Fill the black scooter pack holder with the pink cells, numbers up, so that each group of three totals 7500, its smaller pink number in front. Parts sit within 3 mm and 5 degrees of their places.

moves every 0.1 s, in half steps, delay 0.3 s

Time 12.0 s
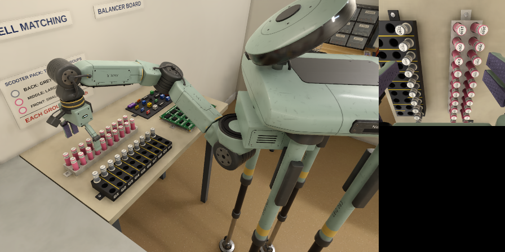C537 R417638399500600500417500555120e484605457

R556500586
R557502586
R547500569
R533500546
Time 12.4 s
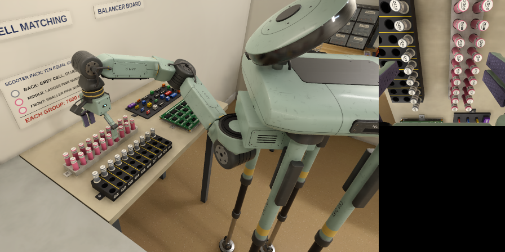C537 R430638418499600500417500555120e501607471

R516500524
R505500509
hold
hold
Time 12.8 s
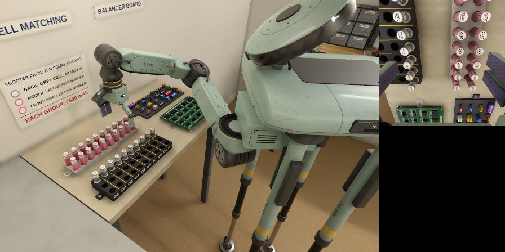C537 R438638431500600500417500555120e510610476

R483500499500500500460
R467500502500500500460
R462502504500500500460
R464504503500500500460
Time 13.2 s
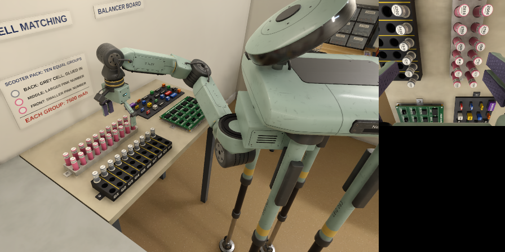C537 R439638432500600500417500555120e510610477

R464504503500500500460
R464506503502500501460
R464508504502500501460
R466512503500500500460
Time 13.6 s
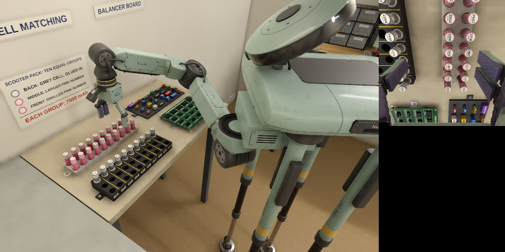C537 R431638433501600500417501555092e503610473

R467516502499500502460
R469518502499500502468
R473522502
R480528502
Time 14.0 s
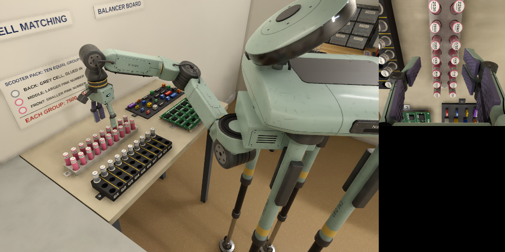C537 R424640433501600500417501555059e499610471

R488528502
R496520500
R498508499
R500502500
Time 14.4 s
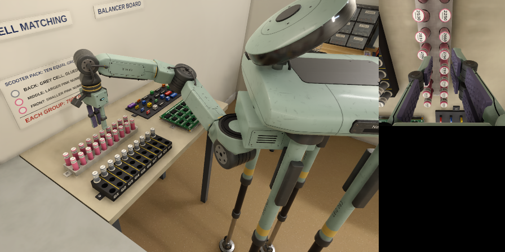C537 R418646434501600500417501555028e495613470

hold
hold
R500522500
R500542500500500500485
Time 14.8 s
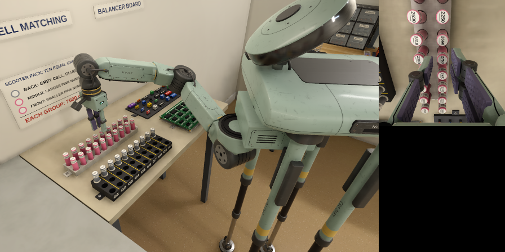C537 R417647434500600500417500555028e495614470

R499536502
R500516500
R502504501
hold
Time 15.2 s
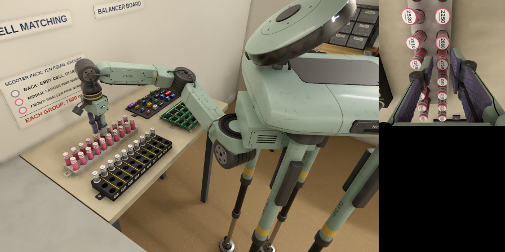C537 R417653434500600500417500555024e495616471

R500502500
R500502500500500500494
R500498500
R500472500
R500440500
